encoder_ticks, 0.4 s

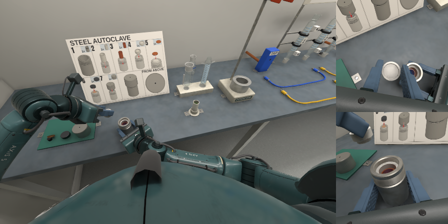R joints 26 12 -73 102 -27 -45 -121, 436 130 30, 76 57 -30, 60 -80 0, 49. L joints 21 45 -21 128 -129 78 9, 456 184 119, 54 -38 -75, -58 -81 -1, 33. Torso joints 428. Base. Head -7 49. Camera 107 -9 492, 65 -7 -76, -11 -99 0
2347,2188,1218,3211,1739,1531,676,49,2285,2564,1811,3505,579,2938,2153,33,428,0,0,2048,1973,2610

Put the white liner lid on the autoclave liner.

2346,2188,1219,3212,1736,1532,677,39,2309,2536,1758,3504,621,2931,2076,25,428,0,0,2048,1973,2610
